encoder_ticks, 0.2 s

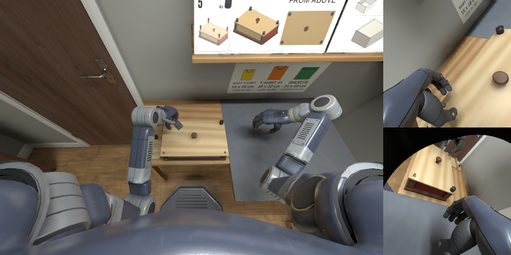R joints 42 27 -6 86 44 -116 -86, 416 -337 148, 0 0 -100, 38 92 0, 42, tips 15 18 124, 21 75 126, 4 76 126, -13 76 122, -27 78 110. L joints -53 10 45 109 1 -79 -13, 455 96 142, 0 0 -100, -94 35 0, 35, tips 15 -22 124, 24 -72 125, 6 -72 125, -10 -40 66, -21 -39 59. Torso joints 659. Base. Head 0 60. Camera 100 -1 724, 50 0 -87, 0 -100 0
2531,2351,1977,3025,2544,734,1069,42,15,18,124,21,75,126,4,76,126,-13,76,122,-27,78,110,1445,2158,2555,3288,2064,1144,1895,35,15,-22,124,24,-72,125,6,-72,125,-10,-40,66,-21,-39,59,659,0,0,2048,2049,2731

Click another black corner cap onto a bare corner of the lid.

2531,2351,1977,3026,2544,734,1069,42,15,18,124,21,75,126,4,75,126,-13,75,122,-27,78,110,1468,2131,2571,3300,2092,1149,1881,35,15,-22,124,24,-72,125,6,-72,125,-10,-40,66,-21,-39,60,659,0,0,2048,2048,2731
